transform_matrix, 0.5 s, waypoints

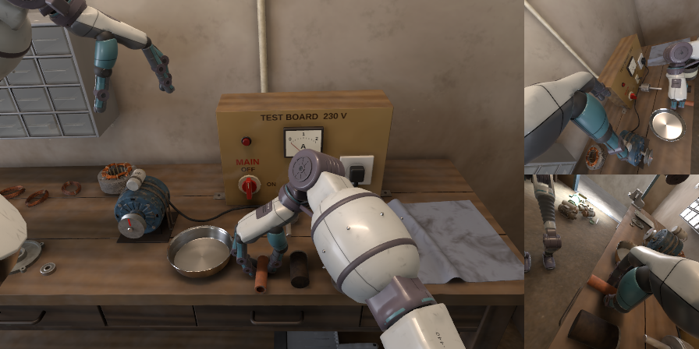R 636 158 820, 0 -1 -100, -71 71 0, 19, tips 21 37 153, 30 76 154, 6 76 154. L 549 407 1178, 0 0 -100, -100 0 0, 119, tips 21 14 152, 30 -130 154, 6 -130 154. Camera 247 -300 1433, 56 63 -53, 73 -68 -4
right matrix: -0.707 -0.708 -0.004 0.636 -0.707 0.707 -0.010 0.158 0.010 -0.005 -1.000 0.820; gripper: 0.019; thumb: 0.021 0.037 0.153; index: 0.030 0.076 0.154; middle: 0.006 0.076 0.154
left matrix: 0.000 -1.000 0.000 0.549 -1.000 0.000 -0.001 0.407 0.001 0.000 -1.000 1.178; gripper: 0.119; thumb: 0.021 0.014 0.152; index: 0.030 -0.130 0.154; middle: 0.006 -0.130 0.154

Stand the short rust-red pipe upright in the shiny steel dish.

right matrix: -0.712 -0.701 0.029 0.635 -0.701 0.713 0.022 0.159 -0.036 -0.005 -0.999 0.844; gripper: 0.004; thumb: 0.025 0.066 0.143; index: 0.029 0.059 0.148; middle: 0.007 0.067 0.151
left matrix: 0.000 -1.000 0.000 0.549 -1.000 0.000 0.000 0.407 0.000 0.000 -1.000 1.178
